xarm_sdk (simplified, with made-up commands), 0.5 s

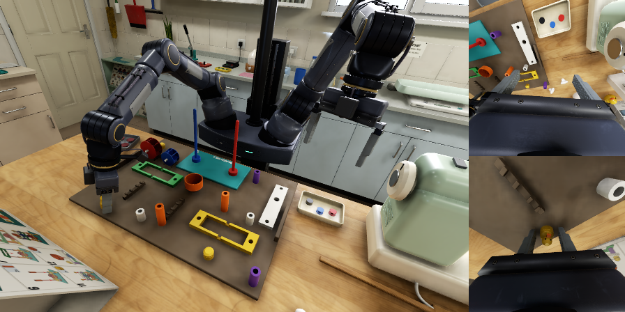R 686 -172 26, 17 -11 -98, 55 84 0, 46. L 466 341 252, 17 -6 -98, 34 94 0, 110. Base. Camera 935 299 491, -77 -31 -56, -42 90 7
right.set_servo_cartesian([685.6, -171.8, 25.7, 180.0, 12.0, 146.7])
right.set_gripper_position(353)
left.set_servo_cartesian([466.2, 341.2, 252.1, 179.9, 10.3, 160.2])
left.set_gripper_position(850)
base.move(0.0, 0.0, 0.0)

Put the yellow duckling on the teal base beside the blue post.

right.set_servo_cartesian([685.9, -172.1, 25.9, 180.1, 12.0, 146.8])
right.set_gripper_position(0)
base.move(0.1, 0.0, 0.0)
